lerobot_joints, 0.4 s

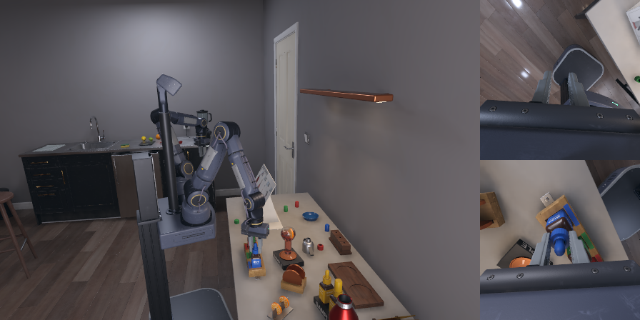R joints 3 23 -59 119 17 32 64, 245 -471 109, 0 0 -100, -71 70 0, 27. L joints 33 -17 1 111 -17 75 0, 240 410 328, 1 0 -100, 50 -87 0, 25. Torso joints 576. Base. Camera -182 -1501 808, 33 91 -26, 94 -35 -4
{"right_j1.pos": 3.5, "right_j2.pos": 22.7, "right_j3.pos": -59.3, "right_j4.pos": 119.5, "right_j5.pos": 17.0, "right_j6.pos": 32.2, "right_j7.pos": 63.5, "right_grip.pos": 25, "left_j1.pos": 33.3, "left_j2.pos": -17.3, "left_j3.pos": 0.7, "left_j4.pos": 111.1, "left_j5.pos": -16.8, "left_j6.pos": 75.4, "left_j7.pos": -0.1, "left_grip.pos": 23, "t1.pos": 575.6, "forward.pos": 0.0, "left.pos": 0.0, "turn_left.pos": 0.0}

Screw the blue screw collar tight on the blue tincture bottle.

{"right_j1.pos": -3.3, "right_j2.pos": 29.6, "right_j3.pos": -70.4, "right_j4.pos": 119.6, "right_j5.pos": 32.6, "right_j6.pos": 35.2, "right_j7.pos": 99.0, "right_grip.pos": 0, "left_j1.pos": 33.3, "left_j2.pos": -17.3, "left_j3.pos": 0.7, "left_j4.pos": 111.1, "left_j5.pos": -16.8, "left_j6.pos": 75.5, "left_j7.pos": -0.1, "left_grip.pos": 23, "t1.pos": 575.5, "forward.pos": -0.1, "left.pos": 0.1, "turn_left.pos": 0.0}
